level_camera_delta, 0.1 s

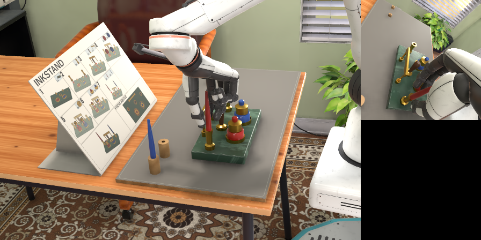R 14 636 1121, 0 100 -3, 63 3 78, 26, tips 21 43 177, 34 90 179, 9 90 178, -14 58 91, -30 56 83. Camera 1513, -4 50 87, 100 8 0

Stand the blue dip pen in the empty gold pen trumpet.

R499461500500500500499t500500500i500500500m500500500r500500501l501500501
